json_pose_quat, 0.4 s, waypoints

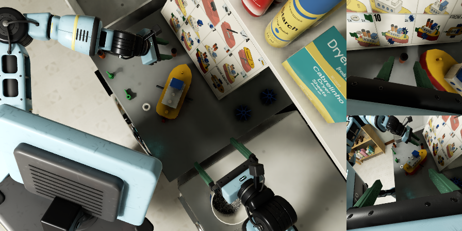R 458 -144 317, 5 80 -60, 97 -18 -16, 110. L 607 218 74, 55 -33 -77, -49 -87 1, 46. Base. Camera 405 -33 1069, 5 6 -100, 73 -69 0
{"right": {"position": [0.458, -0.144, 0.317], "rotation": [0.339, -0.711, -0.542, -0.293], "gripper": 0.110}, "left": {"position": [0.607, 0.218, 0.074], "rotation": [0.094, 0.909, -0.238, 0.329], "gripper": 0.046}, "base": [0.000, 0.000, 0.000]}

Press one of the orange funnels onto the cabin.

{"left": {"position": [0.629, 0.206, 0.035], "rotation": [0.089, 0.909, -0.235, 0.331]}}
